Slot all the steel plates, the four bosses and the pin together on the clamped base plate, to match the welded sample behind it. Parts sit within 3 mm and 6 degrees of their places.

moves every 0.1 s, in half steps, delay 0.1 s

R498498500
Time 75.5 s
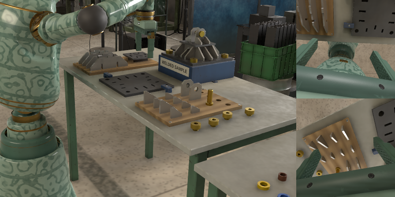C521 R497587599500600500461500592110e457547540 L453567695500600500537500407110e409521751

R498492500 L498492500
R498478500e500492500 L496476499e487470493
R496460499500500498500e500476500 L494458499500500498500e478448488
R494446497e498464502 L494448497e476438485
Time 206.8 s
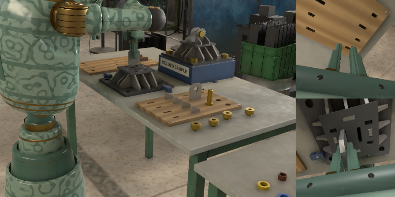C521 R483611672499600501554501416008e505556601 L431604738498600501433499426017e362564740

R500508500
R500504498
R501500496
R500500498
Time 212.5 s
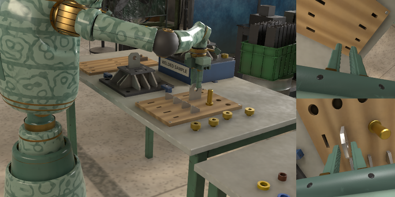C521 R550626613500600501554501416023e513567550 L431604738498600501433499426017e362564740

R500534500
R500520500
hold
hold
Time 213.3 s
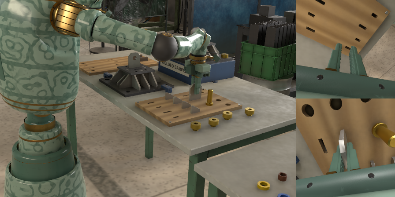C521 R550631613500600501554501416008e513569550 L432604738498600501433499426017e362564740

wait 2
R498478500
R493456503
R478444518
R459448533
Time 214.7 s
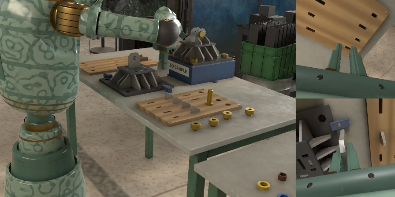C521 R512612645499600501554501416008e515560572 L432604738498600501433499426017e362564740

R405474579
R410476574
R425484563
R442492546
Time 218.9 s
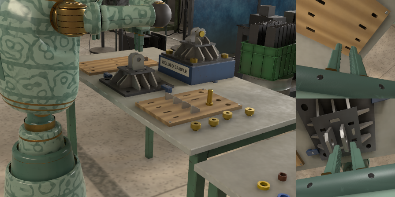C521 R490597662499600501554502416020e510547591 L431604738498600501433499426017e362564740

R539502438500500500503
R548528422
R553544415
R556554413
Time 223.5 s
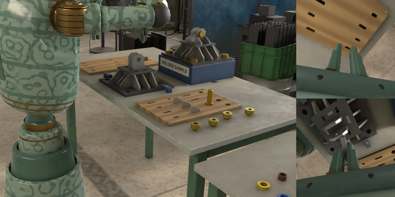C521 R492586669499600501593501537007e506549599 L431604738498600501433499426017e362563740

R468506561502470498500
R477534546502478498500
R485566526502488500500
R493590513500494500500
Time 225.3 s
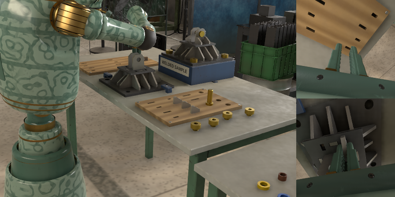C521 R487618679499600502584500554007e497574607 L432604738498600501433499426017e362564740

R502502502
R500500500
R498502498
hold
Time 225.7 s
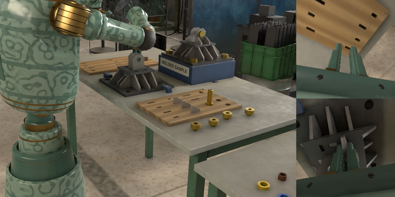C521 R487618680499600502584500554007e497575607 L432604738498600501433499426017e362564740

R500504500
R500504500
R498504500
hold
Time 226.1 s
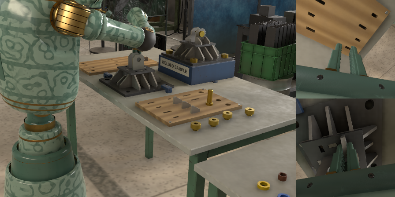C521 R487620680499600502584500554007e496575607 L431604738498600501433499426017e362564740

R500500500
hold
hold
R498500498500500500513
hold
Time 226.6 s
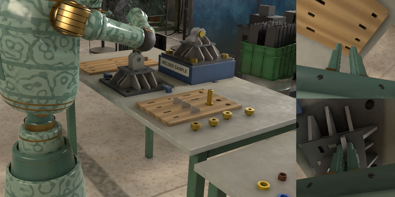C521 R487620680499600502584500554020e496575607 L432604738498600501433499426017e362564740

hold
R500498500
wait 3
R500476500
R500448500
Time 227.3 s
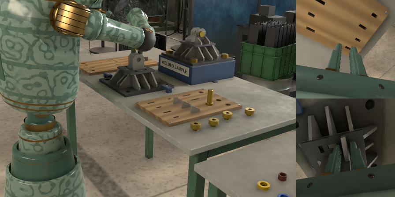C521 R487618680499600502584500554020e497574607 L432604738498600501433499426017e362564740

R500418500
R498402498
R501402494500502500500
R506414489500506500500
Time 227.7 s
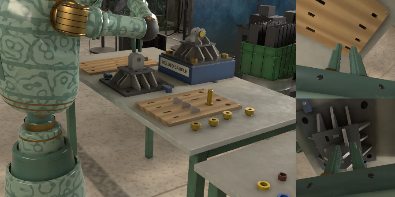C521 R487600679499600502585500553020e500561608 L431604738498600501433499426017e362563740

R513432476500512500500
R519448463500518500500
R527468446500522500500
R535488434500528502500
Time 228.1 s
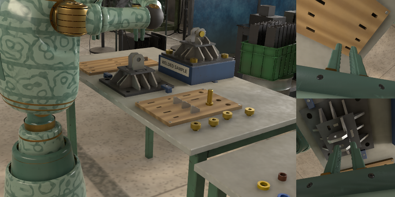C521 R491589672499600502590500543020e505552602 L431604738498600501433499426017e362564740

R542510419500538502500
R548526410498548500503
R551540404498556500500
R552550402498562502500
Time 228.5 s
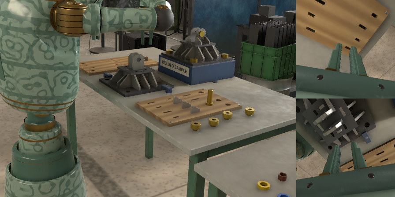C521 R501593654500600502599500511023e513553583 L432604738498600501433499426017e362564740

R552554402500564502500
R552554402500566500500
R552552402498566500500
R550552402498564502500
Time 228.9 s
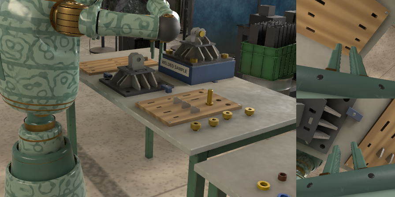C521 R512605634500600502593501464023e516558560 L432604738498600501433499426017e362564740

R550552402500562502500
R549552404500558500500
R549552404498552500500
R549552408498546500500
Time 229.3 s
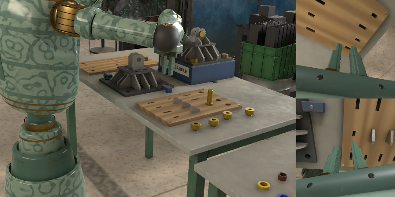C521 R523616613499600502570502428023e512562540 L432604738498600501433499426017e362564740

R542546423500536500500
R530542441500526500500
R517540467500514500500
R507538487
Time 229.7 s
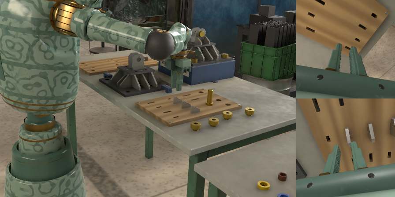C521 R530625601499600502554502416023e508564531 L431604738498600501433499426017e362564740

R500522498
hold
R498498500
hold
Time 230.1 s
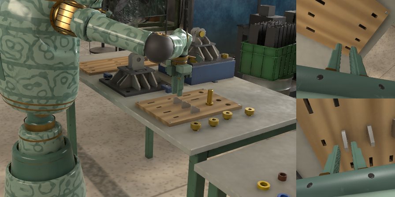C521 R530628600499600502554502416023e508566530 L431604738498600501433499426017e362564740

R500502500
R500516500
R500532500498500500500
R500538500
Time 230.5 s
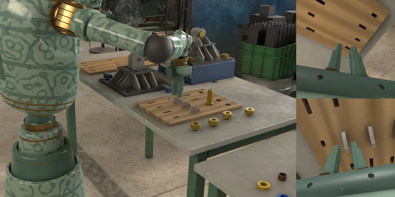C521 R530632600500600501554501416023e508567531 L431604738498600501433499426017e362564740

R500534500
R500520500
hold
hold
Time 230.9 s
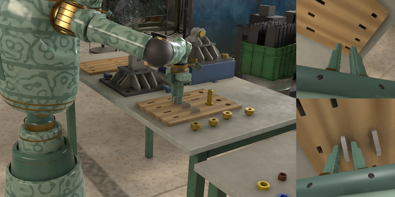C521 R530637601499600501554501416023e508570532 L432604738498600501433499426017e362564740

R498500498500500498477
hold
hold
R500498500
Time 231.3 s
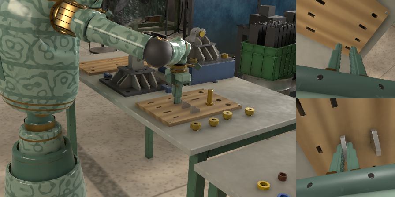C521 R530637600500600501554501416007e507570532 L432604738498600501433499426017e362564740

hold
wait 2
R498478502
R495458507500496500500
R481446527500488500500
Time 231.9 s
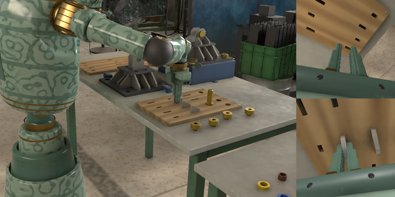C521 R530633601501600501555501416007e508568531 L432604738498600501433499426017e362564740

R464444548500478502500
R448438569500466500500
R439434584500456500500
R434432587500448500500
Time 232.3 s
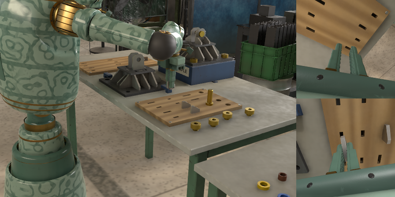C521 R520620614500600501572501431007e512564541 L432604738498600501433499426017e362564740

R436432587500442502500
R436432587500438500500
R436432587500438500500
R434432587502436500500
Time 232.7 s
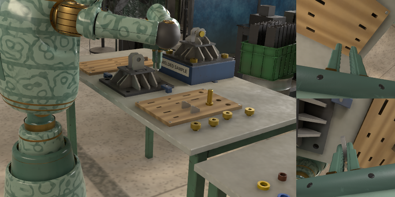C521 R506606632500600501595500469007e516558560 L432604738498600501433499426017e362564740

R434432587502436502500
R434432587502436502500
R434434587500438500500
R434440587500444500500
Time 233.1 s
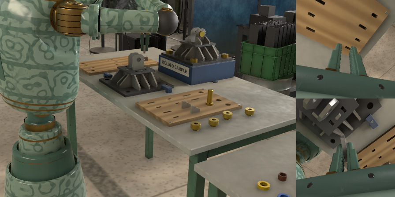C521 R493592651499600501599501515007e513551582 L432604738498600501433499426017e362564740

R435448585502450500500
R442468578502458500500
R451490566502468500500
R461516554502476500500
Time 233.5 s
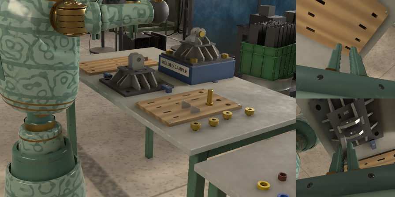C521 R480585667499600500589501545007e506547601 L431604738498600501433499426017e362564740

R470540541502482500500
R481568523502488498500
R490588510
R498604502500498500500
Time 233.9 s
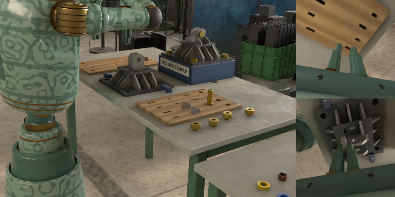C521 R475597673499600501584500554007e502558606 L431604738498600501433499426017e362564740

R500606500
R500588498e485576491
R498560498e489556492
R498528498
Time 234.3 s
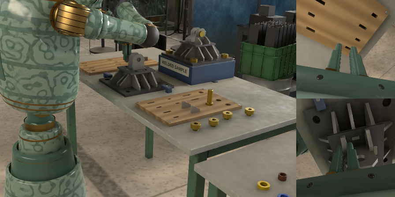C521 R475616674499600501584501554007e499573605 L432604738498600501433499426017e362564740

R500508498
hold
hold
R501502494
R502504492
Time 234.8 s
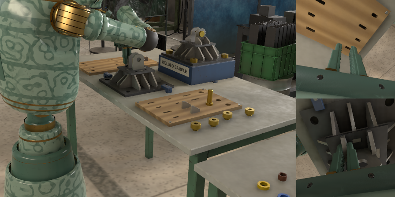C521 R475617673499600501584500554007e499575604 L431604738498600501433499426017e362564740

R501506494
R499506496498502500500
R500504500
R502502502
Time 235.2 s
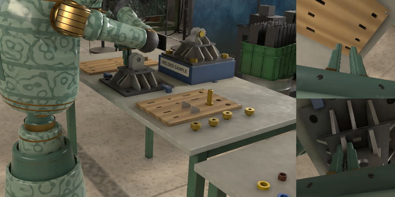C521 R476619672499600501585500553007e499575604 L432604738498600501433499426017e362564740

R500502500
hold
R498502500
R498502500
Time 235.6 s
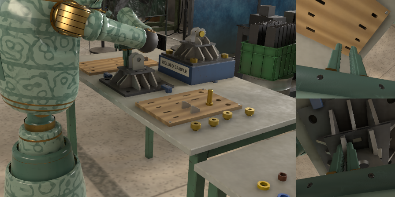C521 R476619672499600500585501553007e499576604 L432604738498600501433499426017e362564740

R500504500
R500504500
hold
hold
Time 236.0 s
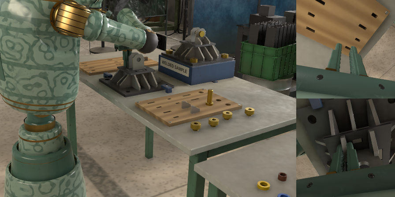C521 R476620672499600501585501553007e499576604 L432604738498600501433499426017e362564740

R500500498500500500513
hold
hold
R498500500
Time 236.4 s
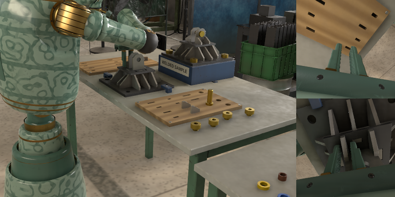C521 R476620672499600500585501553020e499576604 L431604738498600501433499426017e362564740

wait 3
R500476500
R500448500
R500418500502500500500
R500400498
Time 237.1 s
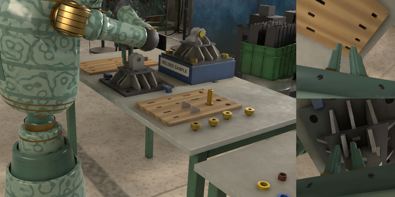C521 R476613672499600501585501553020e501569605 L432604738498600501433499426017e362564740

R503400494500502500500
R506412489500504500500
R514430478500510500500
R525446466500516502500
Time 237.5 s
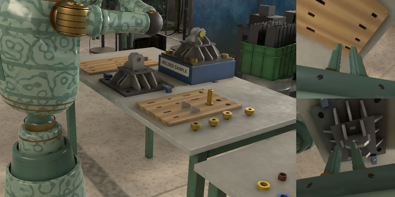C521 R477594671499600501586500551020e504554603 L431604738498600501433499426017e362564740

R537466448500522502500
R545484435500526500500
R556506423498534500500
R562522414498542500500
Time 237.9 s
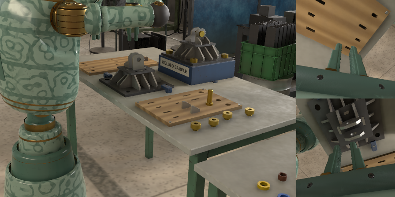C521 R485588660499600502593500536020e511549590 L432604738498600501433499426017e362564740

R565534409500548500500e530522398
R565542407500552500503e521530394
R567546407498556502500
R567546407498558500500
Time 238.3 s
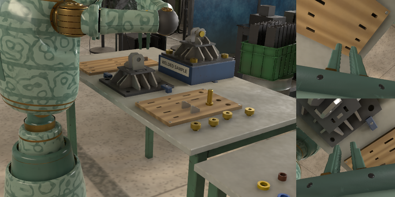C521 R499596641499600502600501501023e516554567 L432604738498600501433499426017e362563740

R565548409498558500500
R565546409500558500500
R565546409500556500500
R565546409498556500500
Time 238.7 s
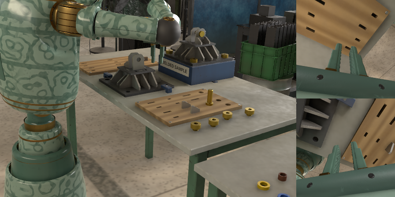C521 R513606622499600502591502459023e514559546 L432604738498600501433499426017e362563740

R565546409498552500500
R565546409498550500500
R565546409500544500500
R562544414500538498500
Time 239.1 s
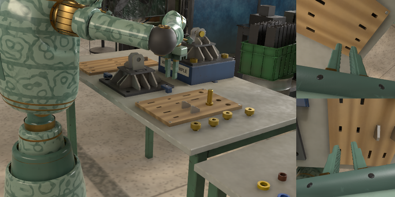C521 R527616603499600501570502428023e508562530 L432604738498600501433499426017e362563740

R551540426500530498500
R537538446500520500500
R520538471498510500500
R508534489
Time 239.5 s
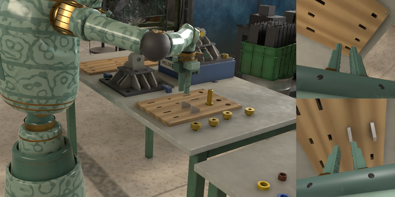C521 R537625589499600502554502416023e505564524 L431604738498600501433499426017e362563740

R500522498
hold
hold
hold
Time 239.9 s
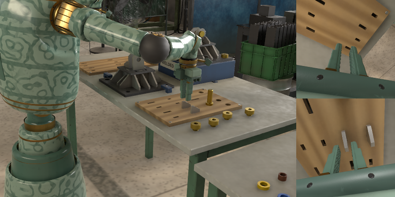C521 R538629589500600501554501416023e505565524 L432604738498600501433499426017e362563740

R500516500
R500532500502502500500
R500538500
R500534500500500498500
